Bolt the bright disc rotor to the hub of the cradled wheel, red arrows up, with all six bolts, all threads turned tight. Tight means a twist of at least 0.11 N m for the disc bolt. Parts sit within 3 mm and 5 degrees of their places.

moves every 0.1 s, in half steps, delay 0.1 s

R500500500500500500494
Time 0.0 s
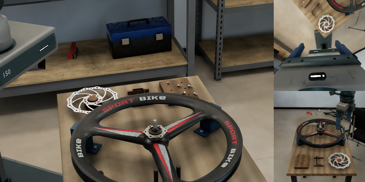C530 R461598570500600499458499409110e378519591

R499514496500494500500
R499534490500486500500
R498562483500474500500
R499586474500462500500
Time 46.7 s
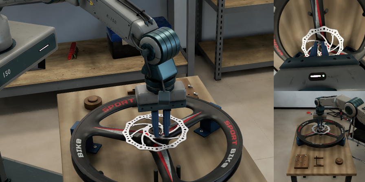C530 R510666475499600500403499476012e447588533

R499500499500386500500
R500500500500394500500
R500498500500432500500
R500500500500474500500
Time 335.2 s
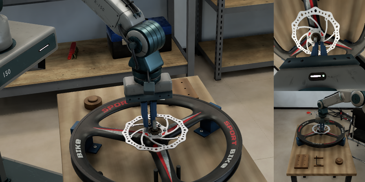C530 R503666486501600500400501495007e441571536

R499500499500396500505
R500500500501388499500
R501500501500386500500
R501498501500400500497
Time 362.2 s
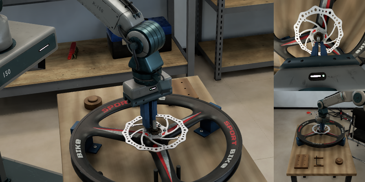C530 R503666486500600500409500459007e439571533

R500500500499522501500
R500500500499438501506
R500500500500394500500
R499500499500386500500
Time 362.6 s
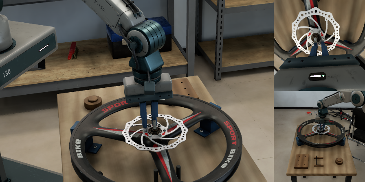C530 R503666486500600499403500477013e440571535

R497498500500388500500
R499498501500402500496e480504475
R500500500500478500500
R501500499500562500492
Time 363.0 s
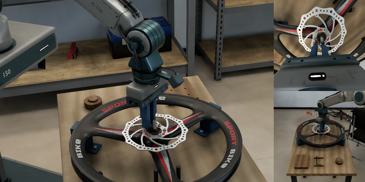C530 R503666486500600500448500415008e436571530

R501500499500604500500
R501500499500614500500
R501500499500614500500
R501500499500600500497
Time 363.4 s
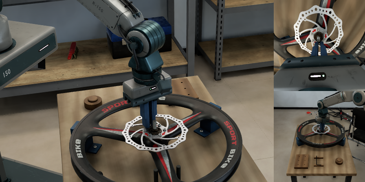C530 R503666486500600500409500458007e439571533

R499500499500524500500
R499500499500440500506
R499500499500394500500
R500500500499386499500
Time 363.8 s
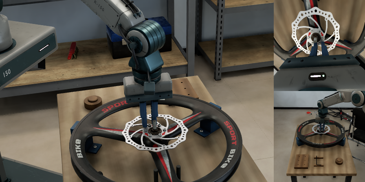C530 R503666486500600500403500477013e440571534

R501500501499386499500
R500498500500402500496
R500500500500478500500
R500500500500562500489
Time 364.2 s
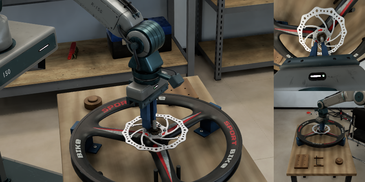C530 R503666486500600500448500415011e436572530

R500500500500604500500
R500500500501612501500e515500516
R500500500501614501500
R500500500500600500509
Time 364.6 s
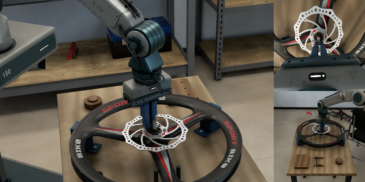C530 R503666486500600500409500458007e439571533

R500500500499522501500
R499500501500438500510
R499500501500396500505
R499498499500388500500
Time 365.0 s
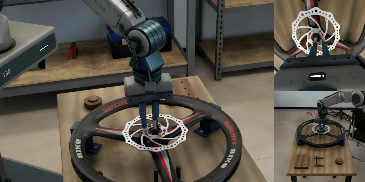C530 R503666486500600500403500476017e440571534

R500498500500386500500
R500500500500394500500
R500500500500432500500
R500500500500474500500
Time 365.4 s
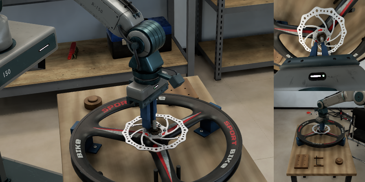C530 R503666486500600500449500414012e436572530

hold
hold
R500500500500546500497
R501500501500592500500
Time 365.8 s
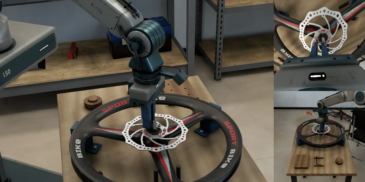C530 R503666486500600500460500408012e436572529

R501500501500612500491
R500500500500612500500
R500500500500614500500e513498518
R500500500500598500500
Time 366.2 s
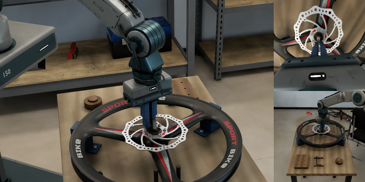C530 R503666486500600500409500458006e439571534

R500500500500522500500
R499500499500438500510
R499500499500396500506
R500500500500388500500
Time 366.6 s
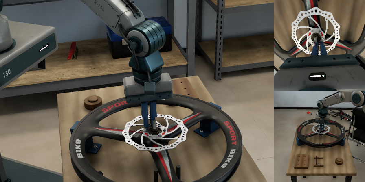C530 R503666486500600500403500476011e440571534

R501500501500386500500
R500500500500400500497
R499500499500478500500
R500500500500562500492
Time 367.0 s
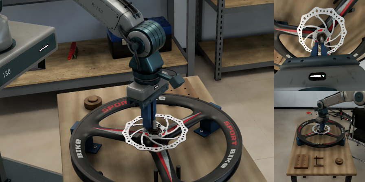C530 R503666486500600500448500414008e436572530

R500500500500606500500
R500500500500614500500
R500500500500614500500
R500500500500598500500
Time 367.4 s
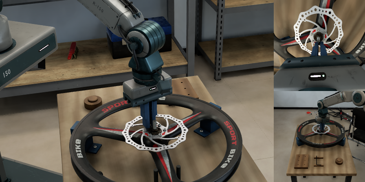C530 R503666486500600500409500459006e439571533

R500500500500522500500
R500500500500438500510e487502482
R499500501500394500506
R497500500500386500500
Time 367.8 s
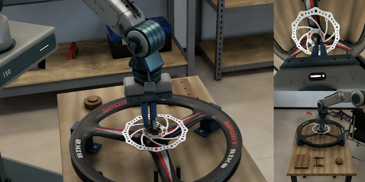C530 R503666486500600500403500477016e440571534

R500500500500386500500
R500500500500402500497
R500500500500478500500
R500500500500562500491
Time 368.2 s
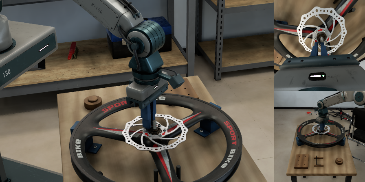C530 R503666486500600500448500414008e436572530

R501498501500606500500
R500498500500614500500
R500498500500614500500
R500498500500598500497
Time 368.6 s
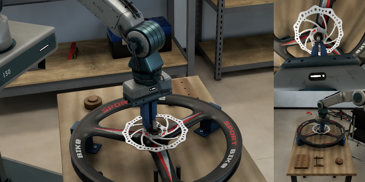C530 R503666486500600500409500459007e439571533

R499498499500522500500
R499498499499438501505
R499498499500396500500
R500500500500386500500e477504472
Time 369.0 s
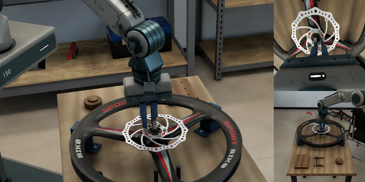C530 R503666486500600500403500477012e440571535

R500502500500386500500
R500500500500402500497
R500500500500478500500
R500500500500562500495
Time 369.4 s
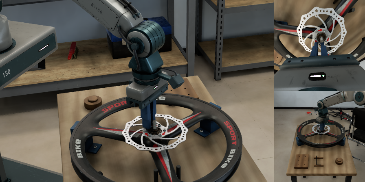C530 R503666486500600500448500415008e436572530

R500500500500604500492
R500500500500614500500
R500500500500614500500
R500500500500598500497
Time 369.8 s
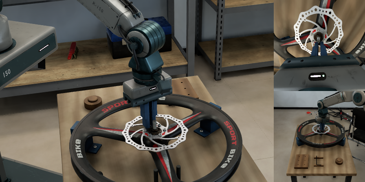C530 R503666486500600500409500458007e439571533

R500500500500522500500
R499500501500438500506
R499500501500396500500
R499498499500388500500
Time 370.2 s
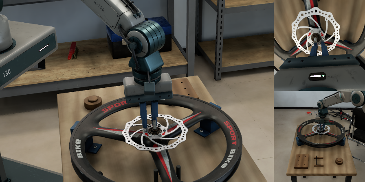C530 R503666486500600500403500476013e440571534

R500500500500386500500
R500500500500400500496
R500500500500478500500
R500498500500562500489e505498506
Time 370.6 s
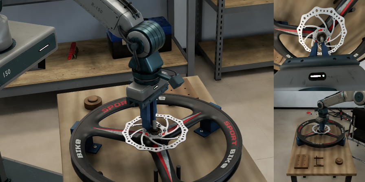C530 R503666486500600500448500415011e437572530

R500500500500606500500
R500500500500614500500
R500498500500614500500
R500498500500598500509
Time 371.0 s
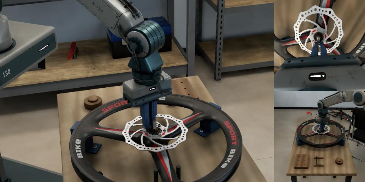C530 R503666486500600500409500459007e439571533

R500498500499522501500
R499498499499438501510
R499500499500394500505
R499500499501386499500
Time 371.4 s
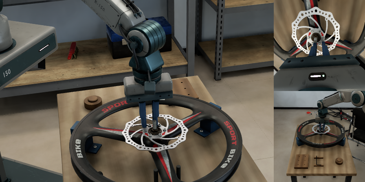C530 R503666486500600499403500477017e440571535

R501500501500386500500
R500500500500394500500
R499500501500434500500
R500500500500474500500
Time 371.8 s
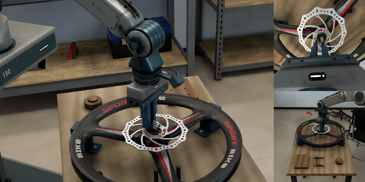C530 R503666486500600500450500413012e436572530

hold
hold
R500500500500548500497
R500500500500594500500
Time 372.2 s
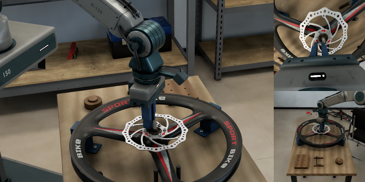C530 R503666486500600500460500408012e436572529

R500500500500612500491
R500500500500612500500e513498518
R500500500500614500500
R500498500500600500500
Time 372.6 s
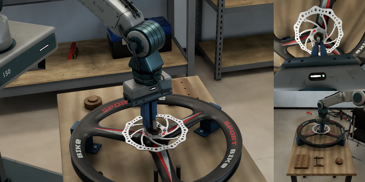C530 R503666486500600500409500459006e439571533

R500498500500522500500
R499500501500438500510
R499500501500394500506
R500500500500386500500
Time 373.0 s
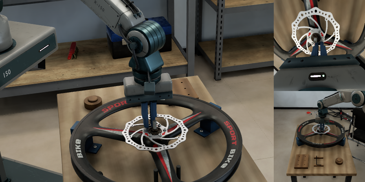C530 R503666486500600500403500477011e440571534

R500500500500386500500
R499500499500402500497
R499500499500478500500
R500500500500562500492
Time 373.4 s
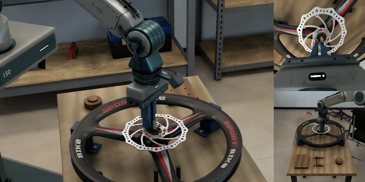C530 R503666486500600500448500415008e436572530

R501500501500606500500
R500500500500614500500
R500500500500614500500
R500500500500598500500e512498513
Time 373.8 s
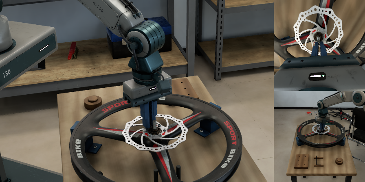C530 R503666486500600500409500459006e439571534

R500500500500522500500
R499500499500438500510
R499500499500396500506
R500500500500388500500
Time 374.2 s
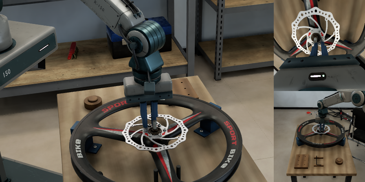C530 R503666486500600500403500477016e440571534

R500498500500386500500
R500498500500400500497
R500500500500478500500
R500500500500562500491
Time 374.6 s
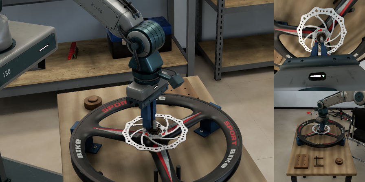C530 R503666486500600500448500415008e436572530

R501500501500606500500
R500500500500614500500
R500500500500614500500
R500500500500598500500
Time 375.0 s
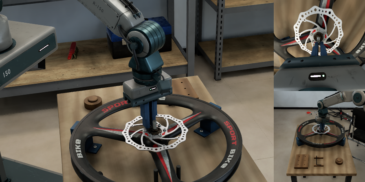C530 R503666486500600500409500459006e439571533

R499500501500522500500
R499500501500438500510
R499500501500396500506
R500500500500386500500e476504470
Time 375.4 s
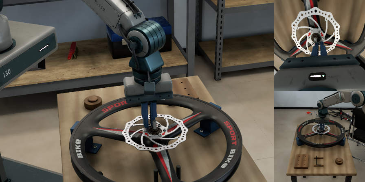C530 R503666486500600499403500477014e440571535

R500500500500386500500
R499498499501402499497
R500498500500478500500
R500498500500562500491
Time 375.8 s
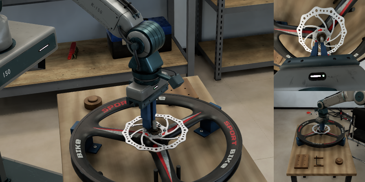C530 R503666486500600500448500415008e436572529

R501500501500604500500
R501500499500614500500
R500500500500614500500
R500500500500598500497
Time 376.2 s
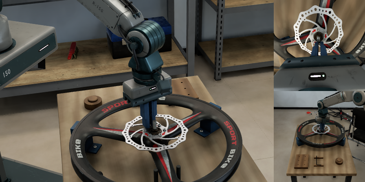C530 R503666486500600500409500459006e439571533

R499500499500522500500
R499500499500438500506
R499500499500396500500
R500500500500388500500
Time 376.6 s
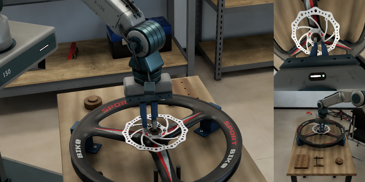C530 R503666486500600500403500477012e440571534

R501500501500386500500
R500498500500400500497
R499498499500478500500
R500500500500562500489
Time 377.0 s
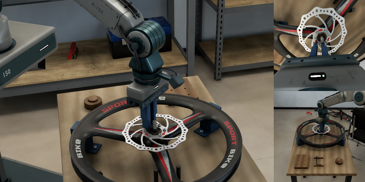C530 R503666486500600500448500415011e437572530

R501500501500604500500
R500500500500614500500e513498518
R500500500500614500500
R500500500500598500497
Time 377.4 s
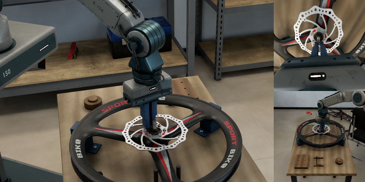C530 R503666486500600500409500459007e439571533

R500500500500522500500
R500500500500440500506
R500500500500396500500
R499500499500386500500
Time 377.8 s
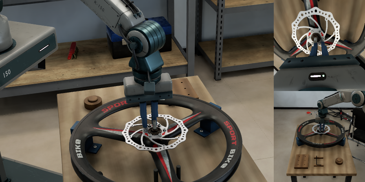C530 R503666486500600500403500477013e440571534

R499500501500386500500
R499500501500394500500
R500500500500432500500
R501500499500474500500
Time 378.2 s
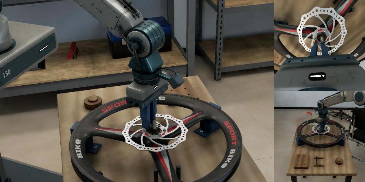C530 R503666486500600500449500414013e436572530

hold
hold
R499500501500546500496
R499500501500590500487
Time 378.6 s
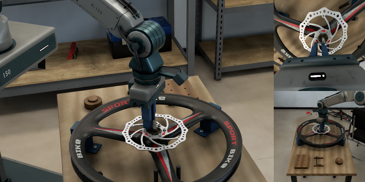C530 R503666486500600500459500409013e436572529

R501498501500612500500
R500498500500614500500
R500498500500614500500
R500498500500598500497e512498513
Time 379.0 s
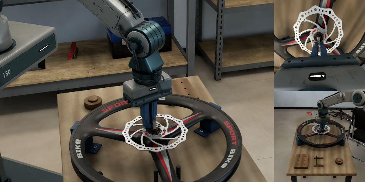C530 R503666486500600500409500459007e439571534

R500498500500522500500
R500498500500444500506
R500498500500424500500
R499500499500444500500
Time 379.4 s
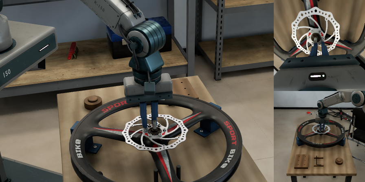C530 R503666486500600500402500478013e440571534

R500500500500458500500
R500500500500462500500
R499500501500464500500
R499500501500458500500
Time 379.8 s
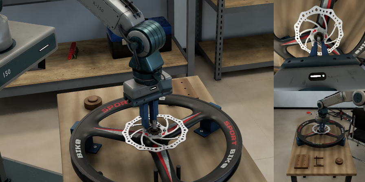C530 R503666486500600500416500445013e438571532

R500500500500432500500
R500500500500420500496
R499500499500482500500
R500500500500562500487
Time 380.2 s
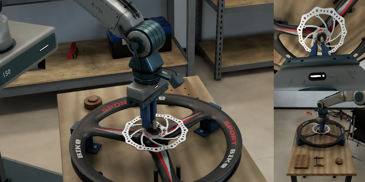C530 R503666486500600500448500415013e436572530

R501500501500604500500
R500500500500614500500
R500500500500614500500
R500500500500462500500
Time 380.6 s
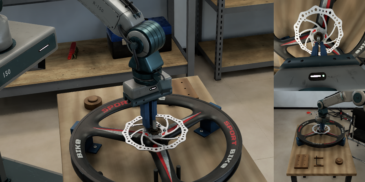C530 R503666486500600500409500458006e439571533

hold
hold
hold
hold
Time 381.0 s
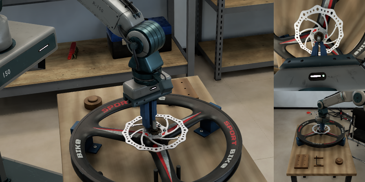C530 R503666486500600500417500444006e439571533

R500500500500498500510
R500500500500498500506
R500500500
hold
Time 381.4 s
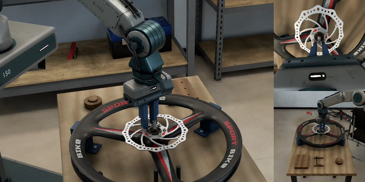C530 R503666486500600500417500444016e439571533

R501500499500488500500
R501500499500460500500
R501500499500438500500
R500500500500430500500
